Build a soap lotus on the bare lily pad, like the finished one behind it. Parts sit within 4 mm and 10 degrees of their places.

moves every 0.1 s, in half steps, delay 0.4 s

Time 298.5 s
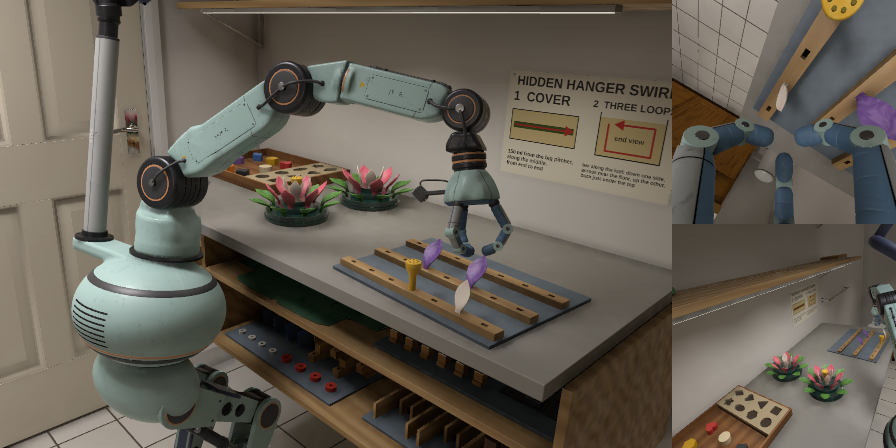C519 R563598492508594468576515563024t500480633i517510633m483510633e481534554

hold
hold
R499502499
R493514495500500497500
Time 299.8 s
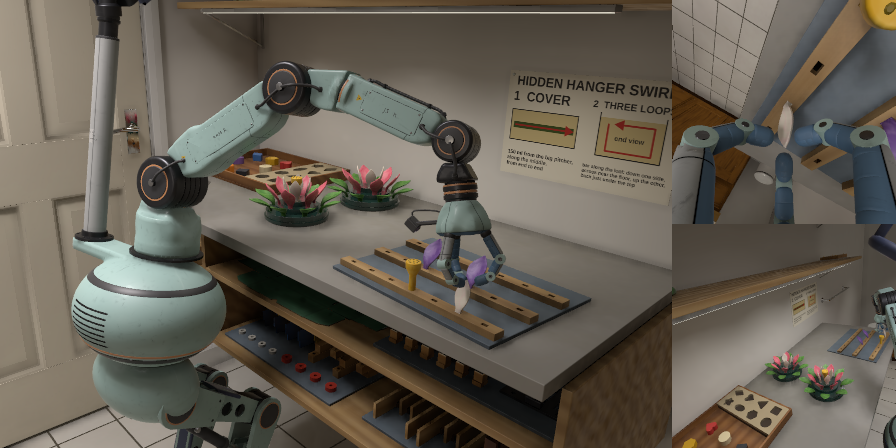C519 R560611489509594468576514563024t500480633i517510633m483510633e481534552

hold
Rt500505500i495497500m505497500
Rt500504500i495498500m505498500
Rt500504500i495498500m505498500
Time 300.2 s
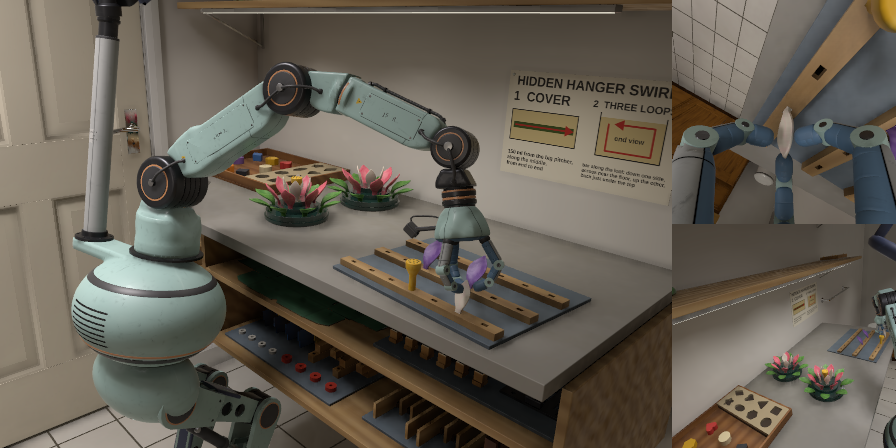C519 R560613489509594468576514563024t500480633i517510633m483510633e481534552

Rt500504500i495497500m505497500
Rt500505500i495497500m505497500
Rt500500499i499499499m501499499
Rt500502498i497498497m503498497
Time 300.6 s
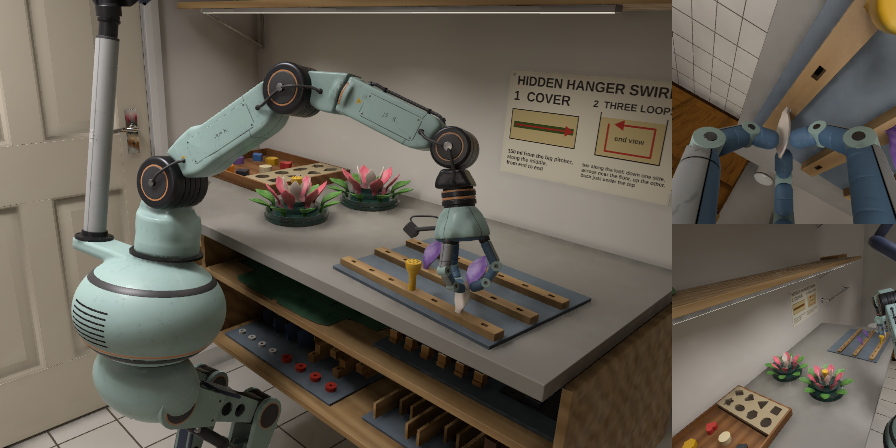C519 R560613489509594468576514563012t500486633i512507633m488507633e481534552

Rt500504496i495496494m505496494
Ri496496496m504497496
R500498500i496496497m504497497
R501494501t500504498i497496498
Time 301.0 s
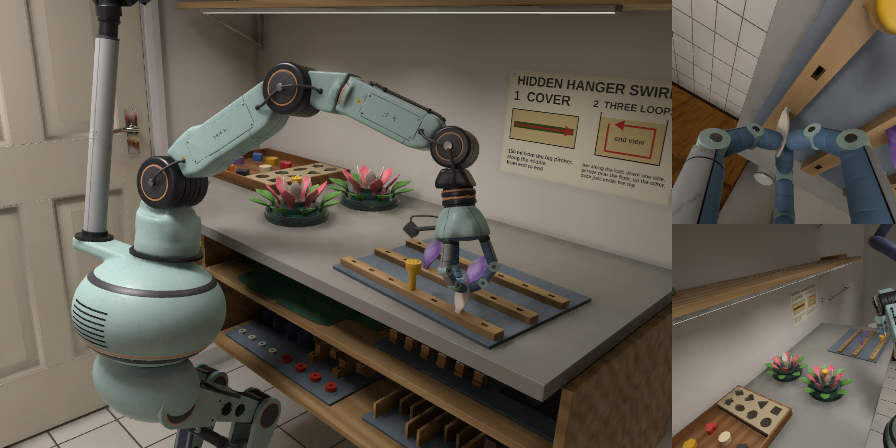C519 R560613489509594468576514563005t500489633i508506634m492505634e481534552

R500488500m503496498
R500482500
R500476500
R500476500
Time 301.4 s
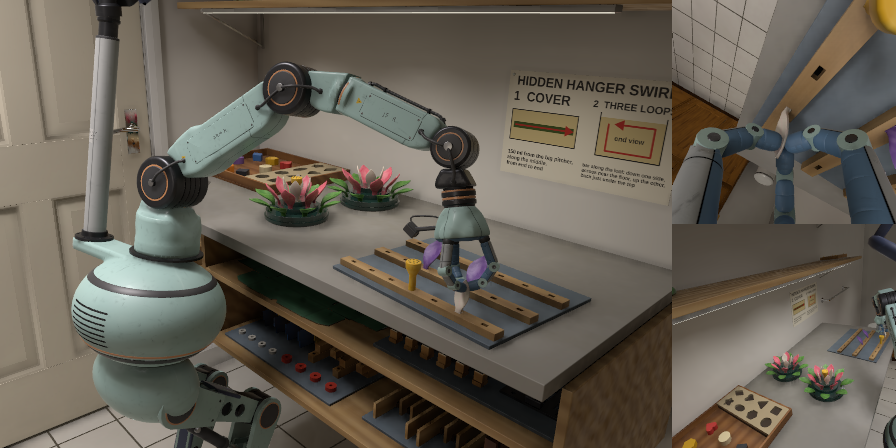C519 R560613489509594468576514563003t500489632i507506632m493505632e481534552

R500486500
hold
Rt500505497i498495497
hold
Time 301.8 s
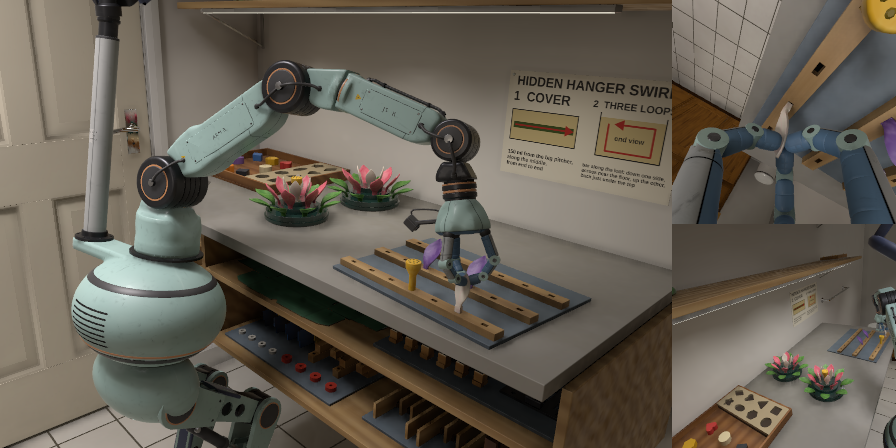C519 R560609489509594468576514563003t500489633i507505632m493505632e480533553

R500498503
R497492508
R494486520
R489482538500498500500
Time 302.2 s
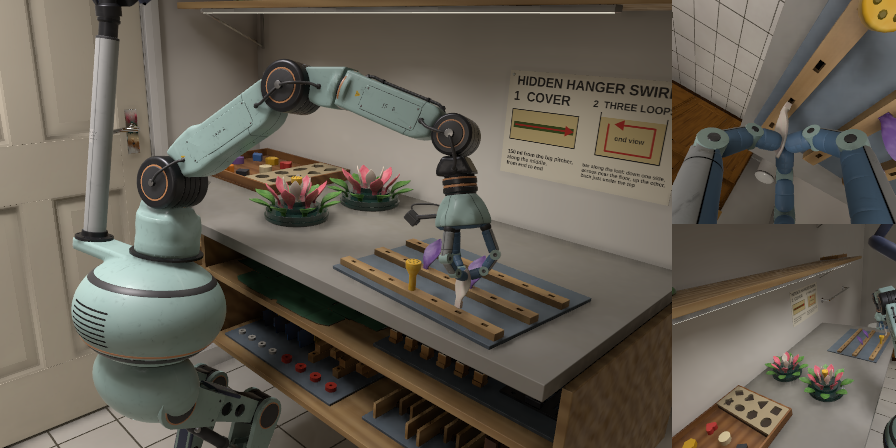C519 R560607489509594468576514563003t500489633i507505632m493505632e480533553

R484478556500496500500
R477470578501494501500
R472462599504490502500
R473462609504484502500
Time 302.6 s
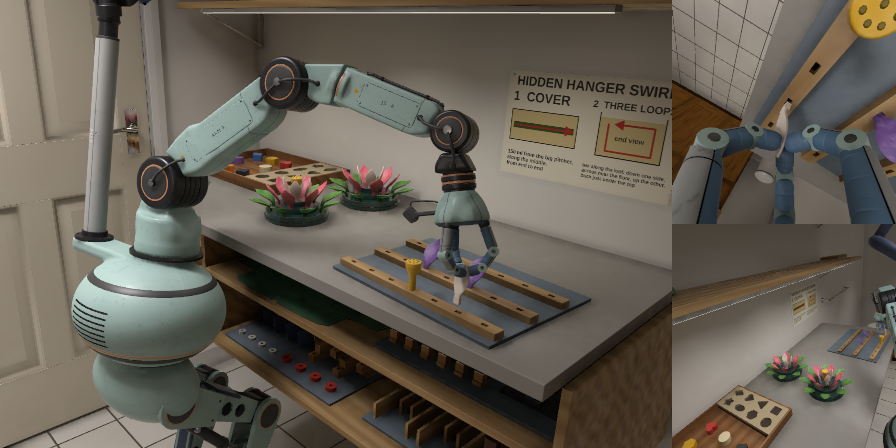C519 R559606491510594468576514563003t500489633i507505632m493505632e479531554

R475462615504482504500
R481466618504482504500
R486468621506482503500
R491470623504482502500i499495498m502496498
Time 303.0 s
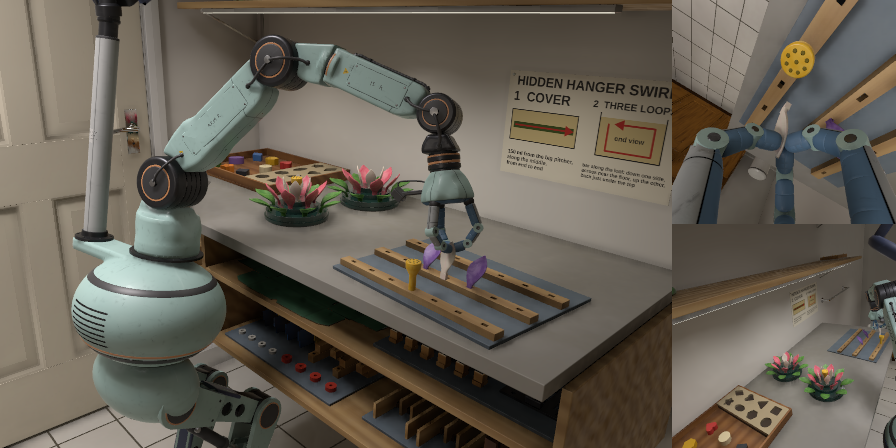C519 R554598510512595470572513568003t500489633i507505632m493505632e469517569

R495472619503482503500
R499474620503482503500
R503478622503482503500
R506480622503482500500
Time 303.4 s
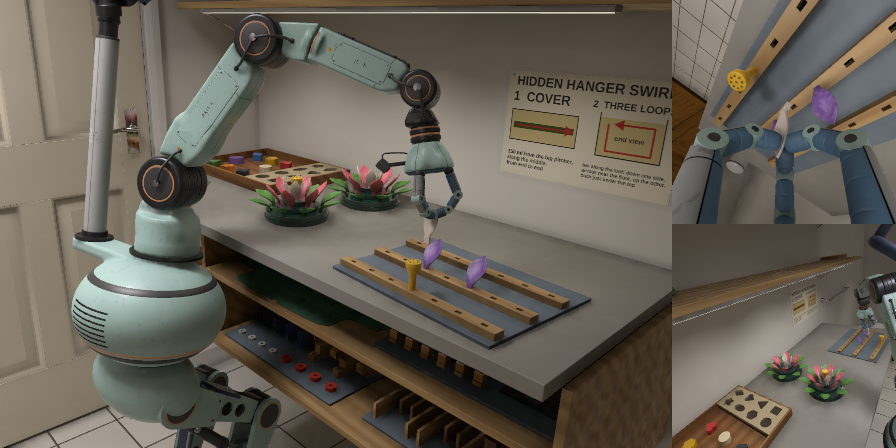C519 R550592533514595473563513577003t500489633i507505632m493505632e462511578

R508482623503482500500
R506484622501482501500
R505484621501484501500
R502486623501484499500
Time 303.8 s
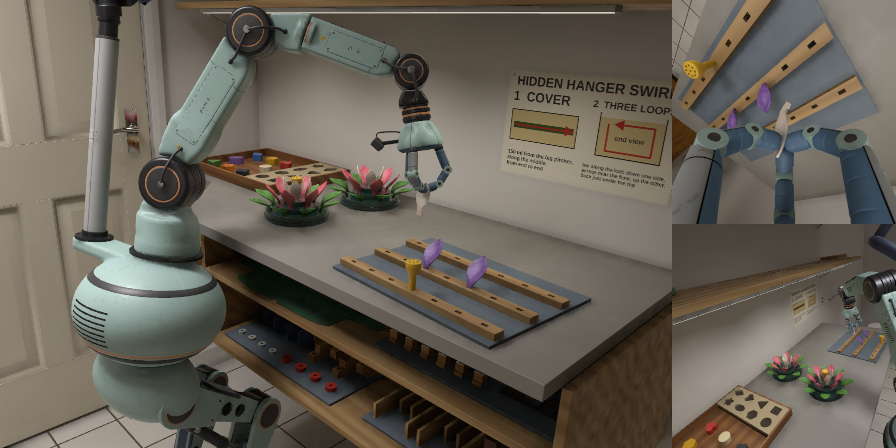C519 R550586560516596476551513585003t500489633i507505632m493505632e456508588

R501488622501484499500
R495488622501484499500
R488488623501484499500
R477488619500484497500
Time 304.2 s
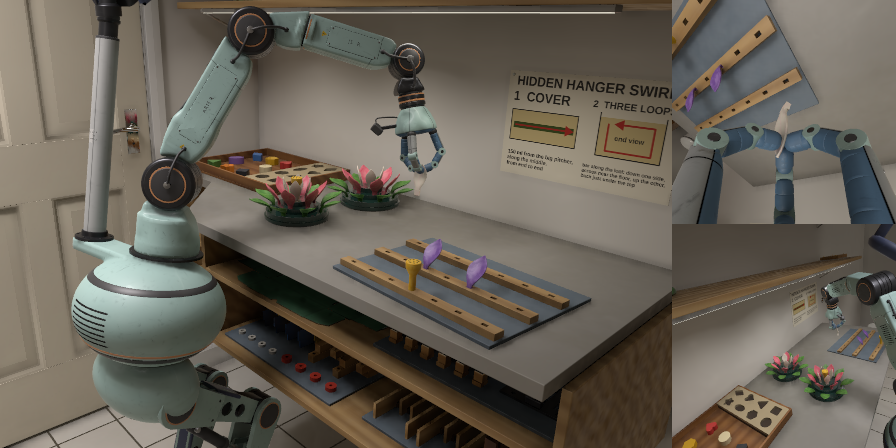C519 R552582587518596479540513591003t500489633i507505632m493505632e454508595

R470488618500484497500
R458490614500484497500
R449490613500486497500
R439490605500486497500
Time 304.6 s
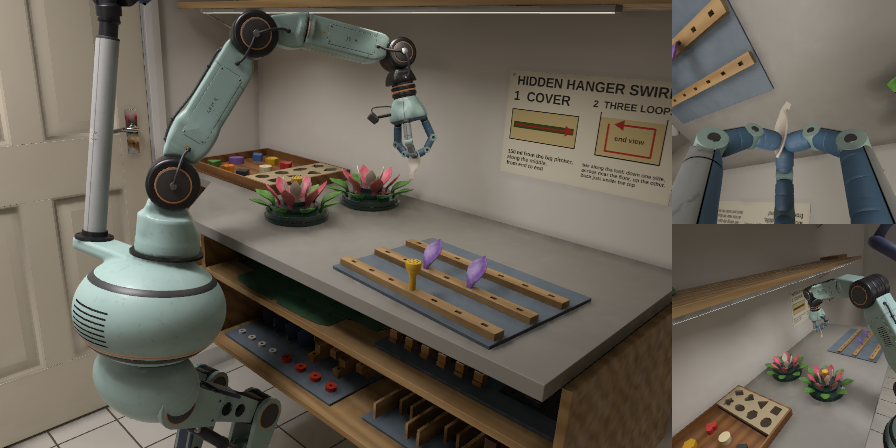C519 R550579618522596481527512595003t500489633i507505632m493505632e453510604

R432492603500486497500
R425496599499486496500
R424500595499486496500
R428506588500488497500
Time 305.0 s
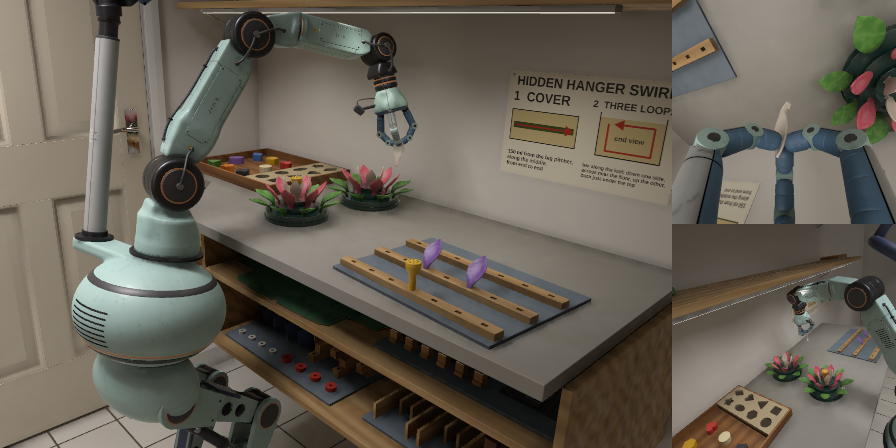C519 R542577640526595483518513598003t500489633i507505632m493505632e450509609

R437512577499492499500t500506496m501495498
R455522563499494499500
R474530548
R497540535500498500500
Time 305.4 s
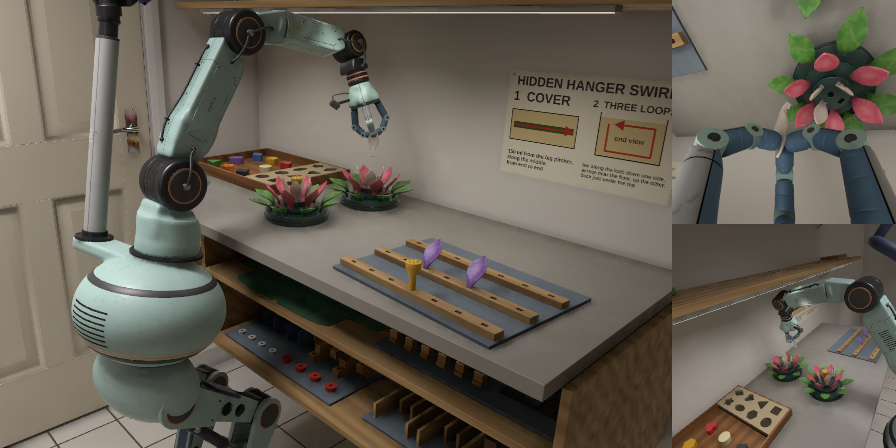C519 R526576662531594485508514599003t500489633i507505632m493505632e443508614

R517552528
R533562521
R542568516
R538554509501498499500
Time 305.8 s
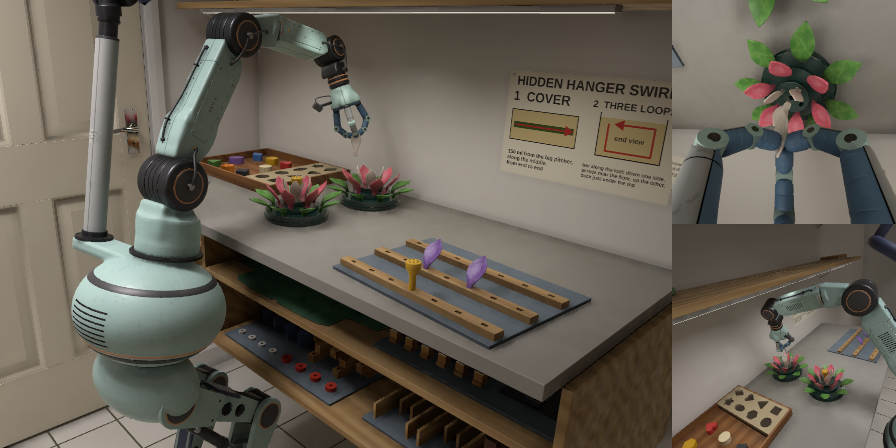C519 R516581677533593485504515599003t500489633i507505632m493505633e442511620

R527538505
R515522502
R508512500
R506504500
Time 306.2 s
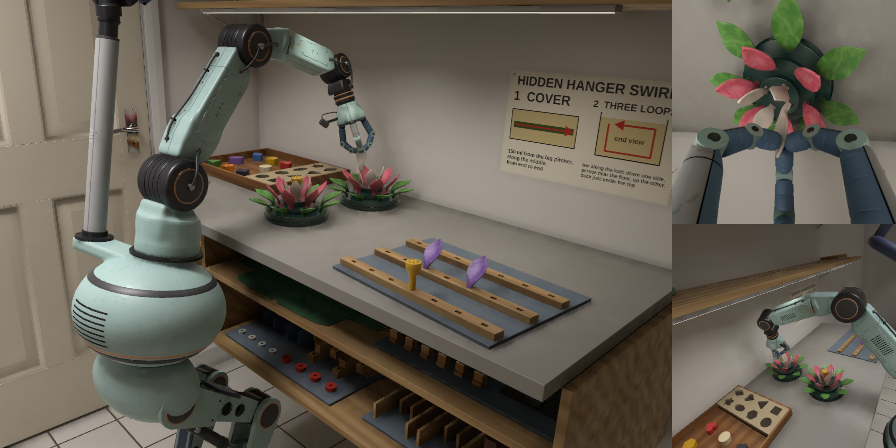C519 R524595682533593485503515599003t500489633i507505632m493505633e448518626

hold
R500500500
hold
hold
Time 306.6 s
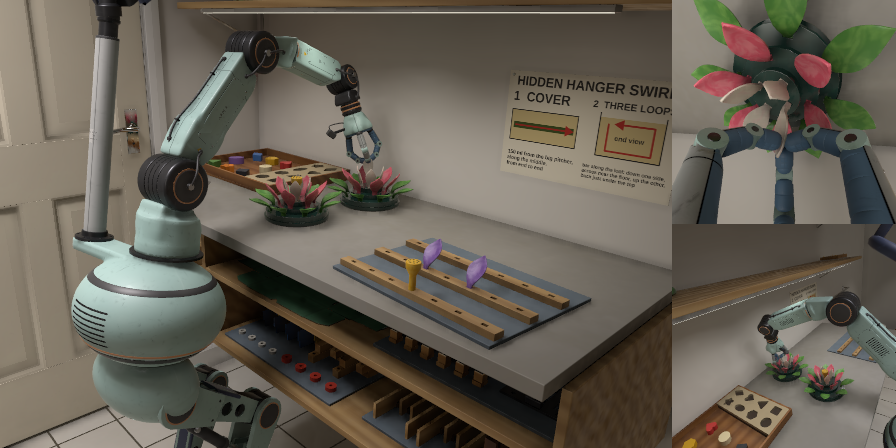C519 R527599682534593486502514599003t500489633i507505632m493505633e450519627

R501502501501500501500
R504506502503500503500
R506508503
R506508503
R504508502
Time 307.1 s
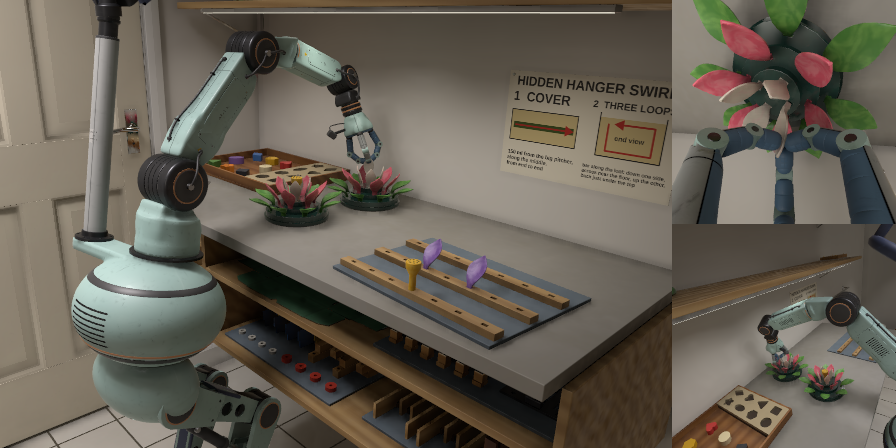C519 R527599682534593486502514599003t500489633i507505632m493505633e450520628

R506508500
R503506500
R501506501
R500508500
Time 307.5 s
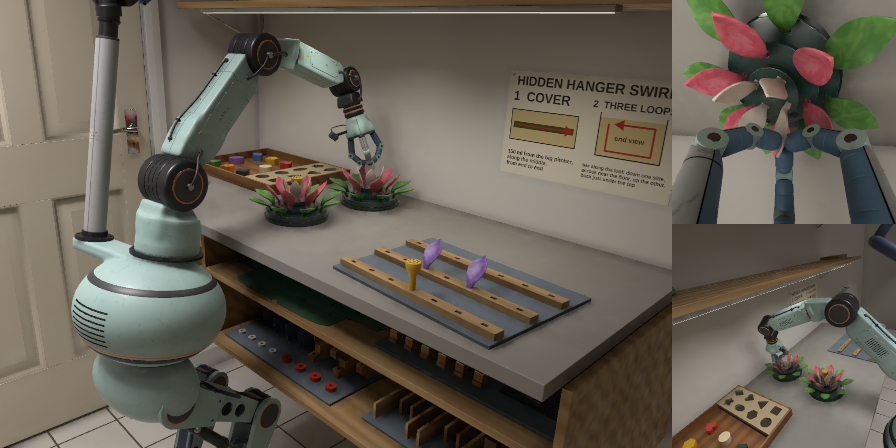C519 R528601683533594487502513599003t500489633i507505632m493505633e451521628

R500510500
R500510500
R497510500
R497510500
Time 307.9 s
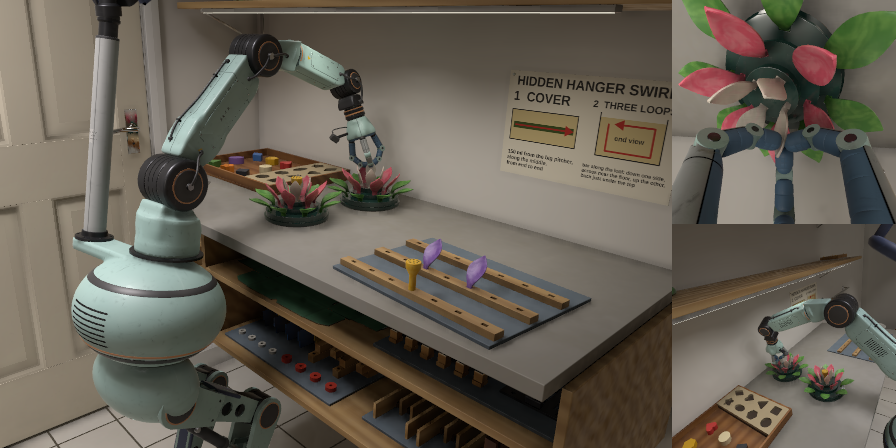C519 R529603683533594487502513599003t500489633i507505632m493505633e452521628

R500508500
R500500500
hold
hold
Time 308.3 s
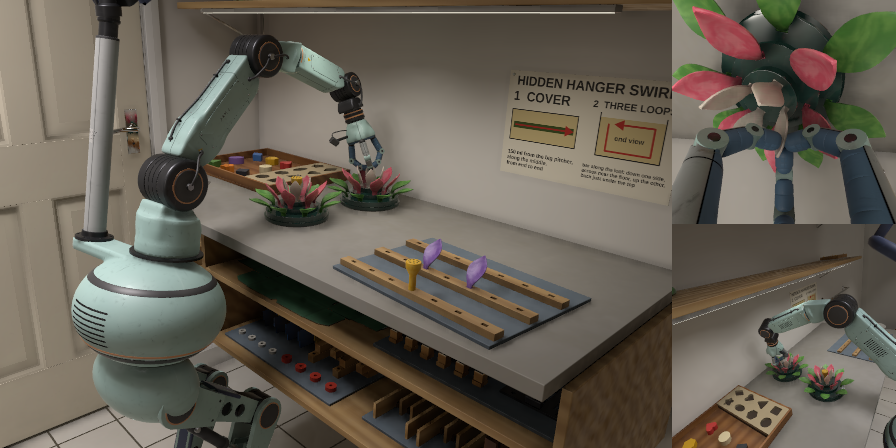C519 R528605683533594487502513599003t500489633i507505632m493505633e452522629

hold
hold
hold
Rt500505496i499496498m501496498
Rt500502498i500498499m501498499
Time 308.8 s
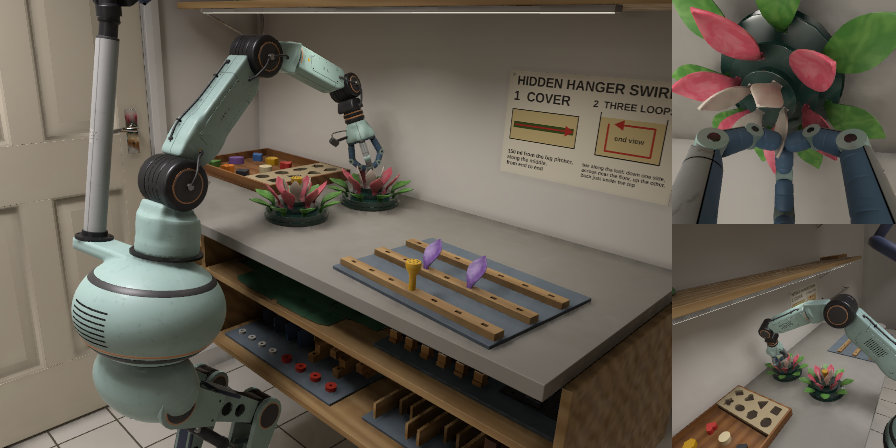C519 R528605683533594487502513599003t500489633i507505632m493505633e452522629

Rt500499500i501500500m499500500
Rt500497500i503502500m497502500
hold
Rm498501500
Rt500501500i502501500m498501500
R501500499t500501500
Ri501500500
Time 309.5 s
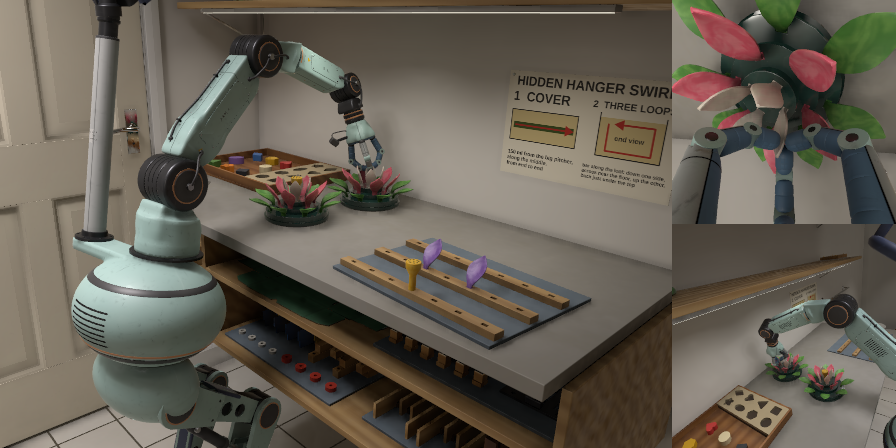C519 R528605683533594487502513599007t500487633i509506632m491506633e452522629

R499496499
R497492500
R494486503
R493480504
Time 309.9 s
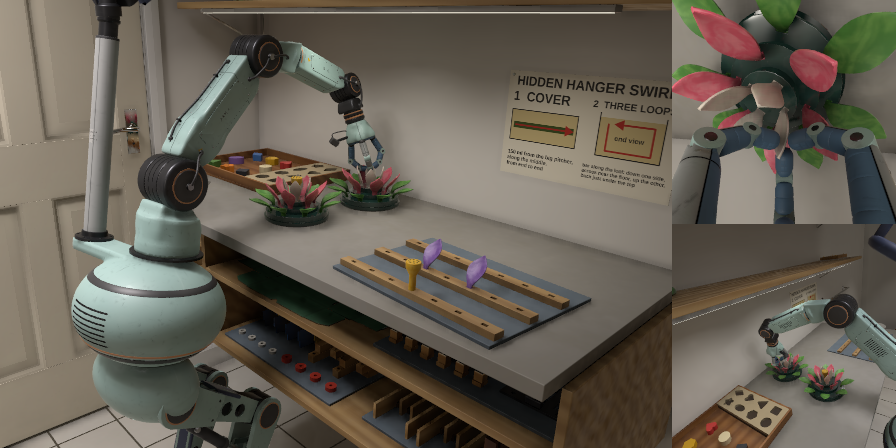C519 R528605683533594487502513599010t500487633i511507632m489507633e452522629

R491476502
R492474500
R493476490
R495478477t500496500i503502500m497502500
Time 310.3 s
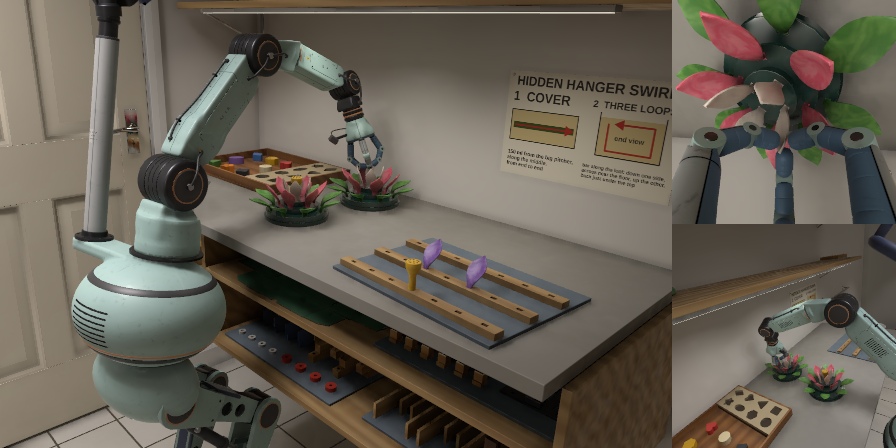C519 R527602683533594487502513599011t500487633i511507632m489507633e451521628

R498482456t500488500i511506500m489506500
R501488434501498501500
R507492407501498504500
R510494384501498507500
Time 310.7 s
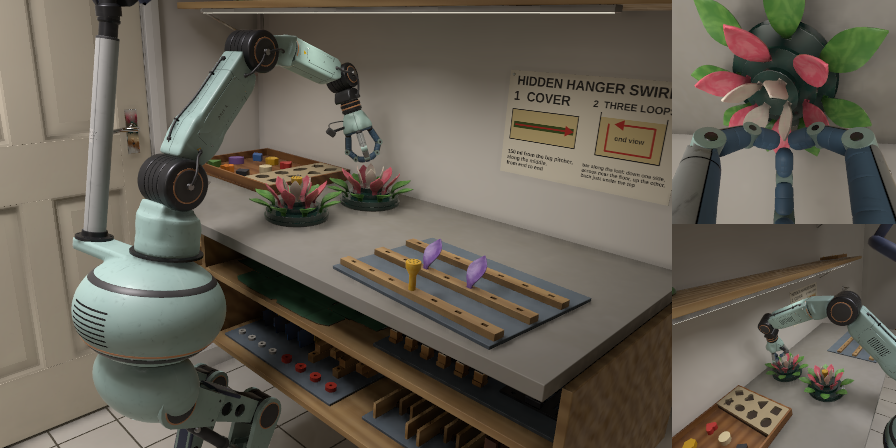C519 R526597682533594487502513599011t500487633i512507632m489507633e450519627

R512496375501498507500
R512498372501498507500
R512498372501496510500
R512498372501496510500
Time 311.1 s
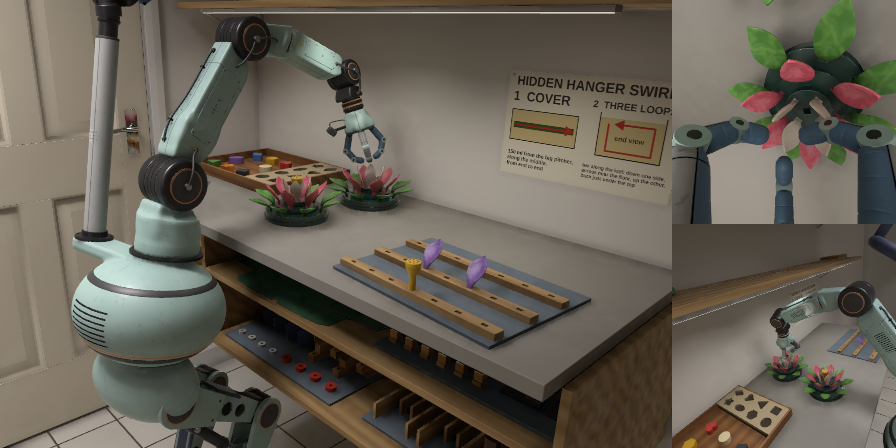C519 R527595665531594488501512599034t500475633i522512632m479513633e446512618

R512498372501498510500
R512498372500498508500
R512500372500496508500
R514498373501496510500
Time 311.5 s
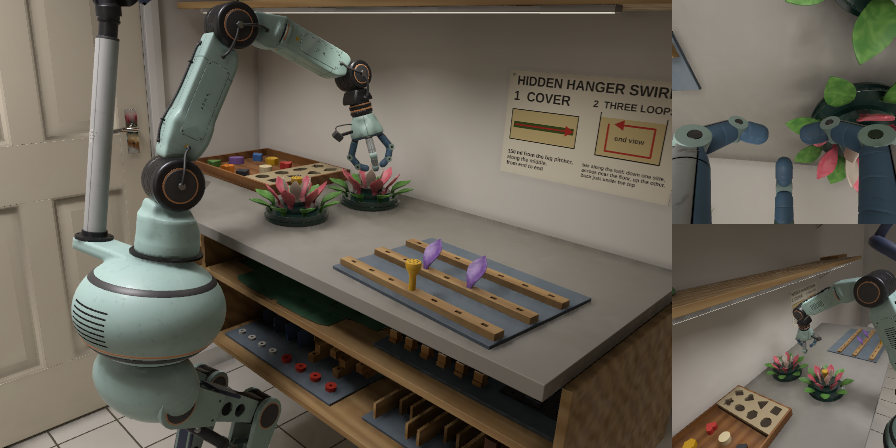C519 R529594634525596491497510599035t500475633i522513632m478513633e440504603

R514498373502498509500
R514498373501498507500
R512498375500496508500
R514498373500496508500
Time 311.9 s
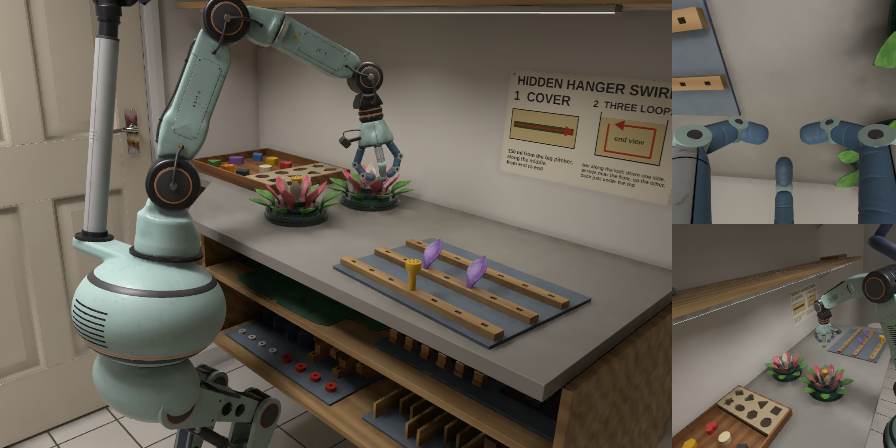C519 R531594609519598493494508600035t500475633i522513632m478513633e439502598

R514500370502498509500
R514500373502498509500
R514500373500496508500
R514500373500496508500
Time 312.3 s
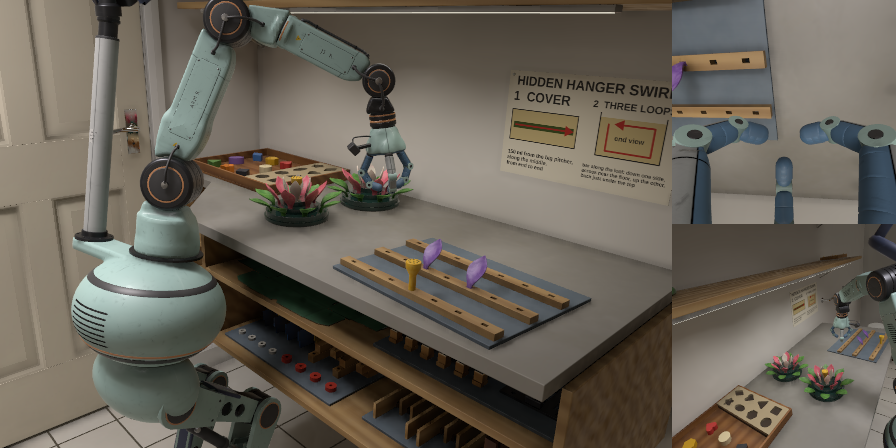C519 R534594581513599496491505599035t500475633i522513632m478513633e443502592

R512500372501496507500
R513500369501496507500
R512502375501498507500
R512504383500498506500
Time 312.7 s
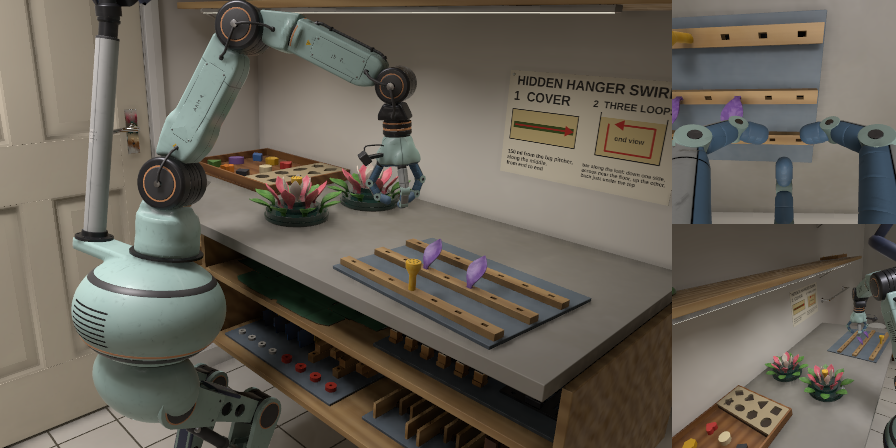C519 R536593553507600498489503599035t500475633i522513632m478513633e452505583

R510506404
R507510431499500501500
R505518458
R502526476
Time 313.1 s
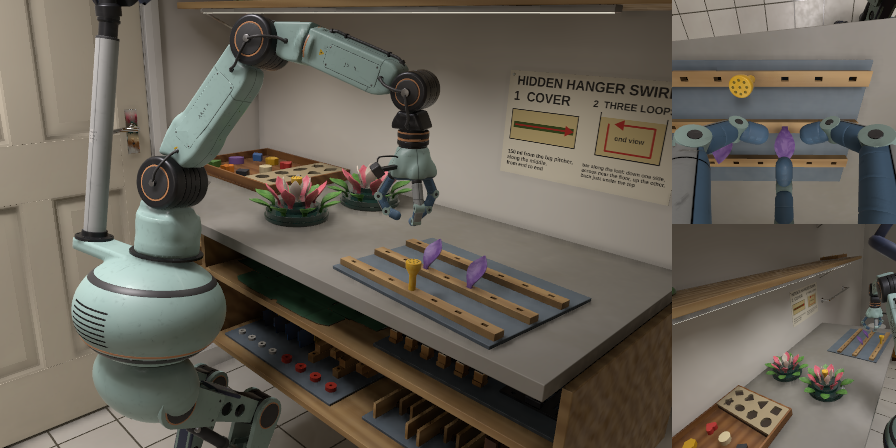C519 R539594525501600500486500599035t500475633i522513632m478513633e463512569

R502524490
R500518497
R500510500
hold
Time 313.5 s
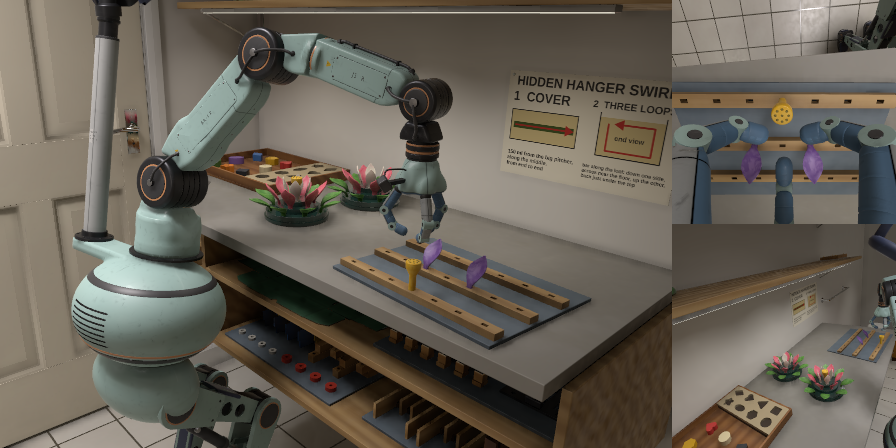C519 R540598511500600500486500599035t500475633i522513632m478513633e469519558

hold
R497518503501500499500
R494536503
R496536501
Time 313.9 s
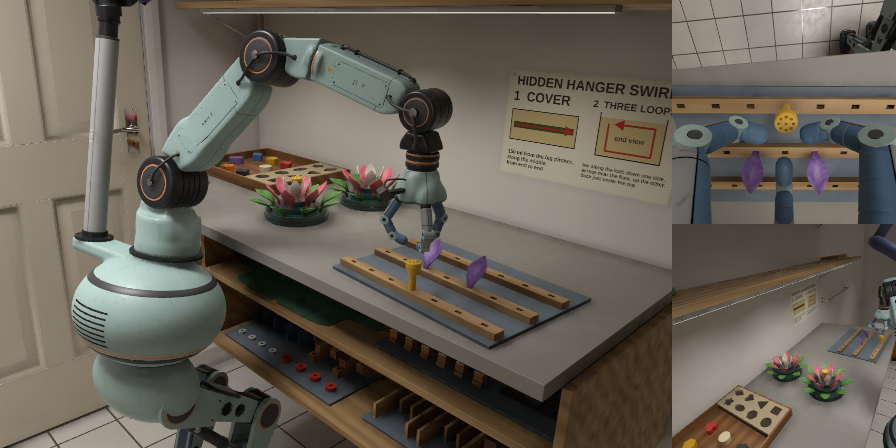C519 R540600510500600500486500599035t500475633i522513632m478513633e469520558

R500528500
R500524500
R500520500
R500514500
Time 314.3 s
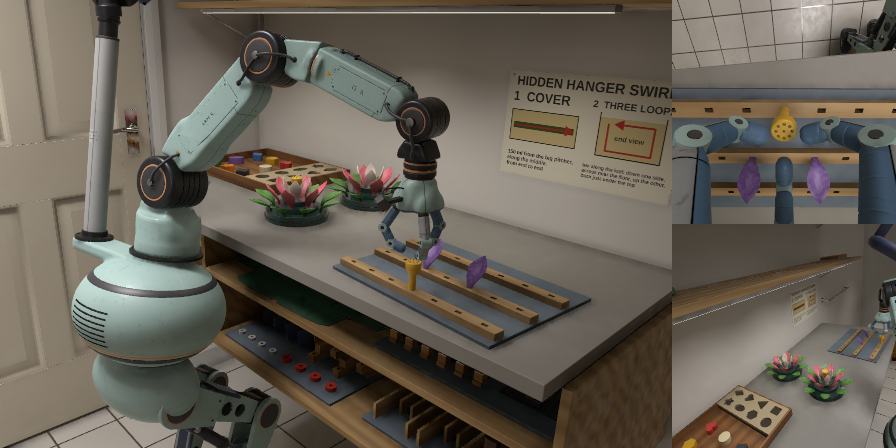C519 R539605511501600501486500599035t500475633i522513632m478513633e469520558

R500508500
hold
hold
Rt500506500i496498500m504497500
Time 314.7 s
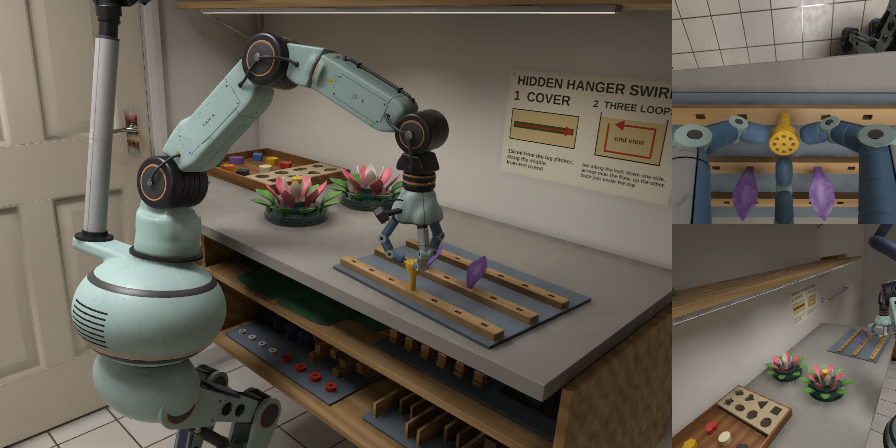C519 R539610511501600500486500599035t500475633i522513632m478513633e470521558

hold
Rt500505500i496498500m504497500
Rt500503500i496498500m504498500
Rt500499499i498499499m502499499
Rt500501498i496497497m504498497
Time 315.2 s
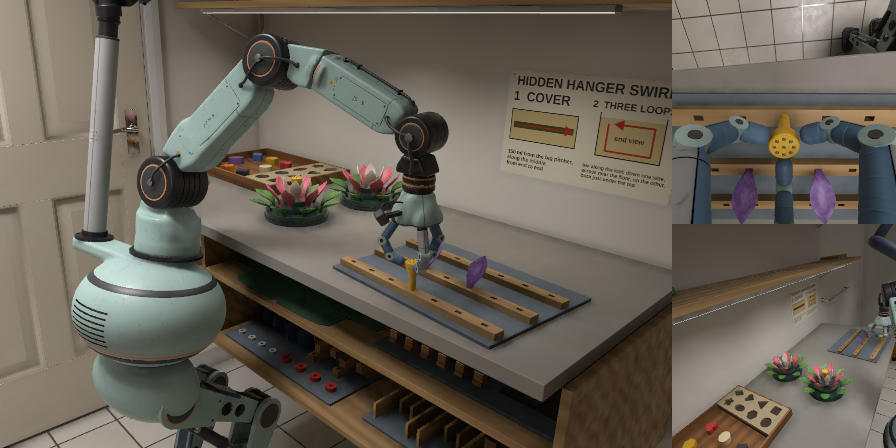C519 R539610511501600500486500599030t500478633i521512632m480512633e471521557

Rt500502497i495497496m505497496
Rt500503498m505498497
R500498500i496498498
R500496500
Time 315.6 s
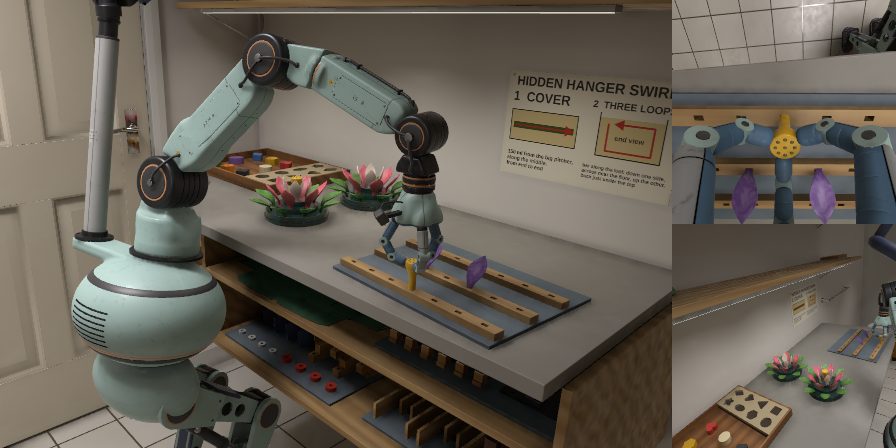C519 R539610511501600500486500599026t500479633i519511633m482510633e471521557

R500490500m504498498
R500484500
R500480500
R500476500
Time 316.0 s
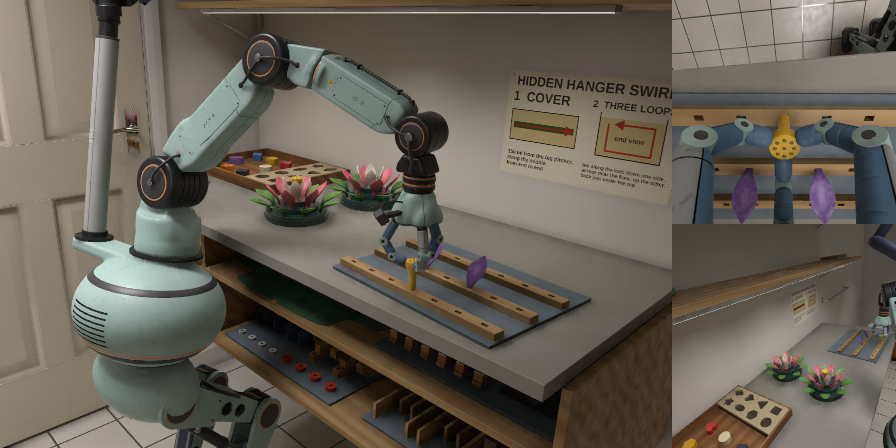C519 R539610511501600500486500599025t500480632i518510632m483509632e471521557

R500482500
R500492500
R500498500
hold
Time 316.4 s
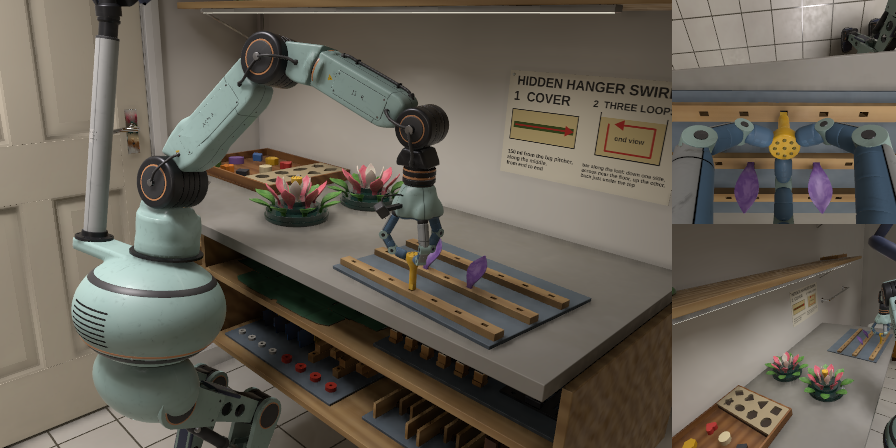C519 R539607511501600500486500599025t500480632i518510632m483509632e470520558

hold
R500488500
R500474503
R498468515
R497470532
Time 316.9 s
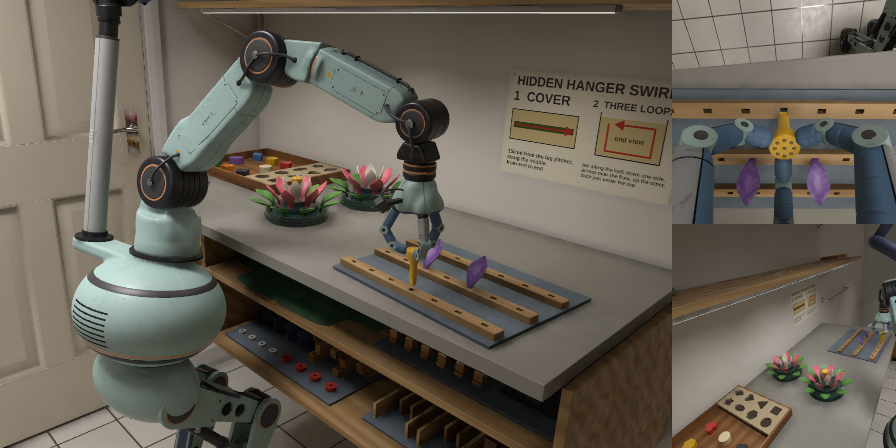C519 R539605511501600500486500599025t500480632i518510632m483509632e469520558

R496474558
R494478582
R491480606
R491480620
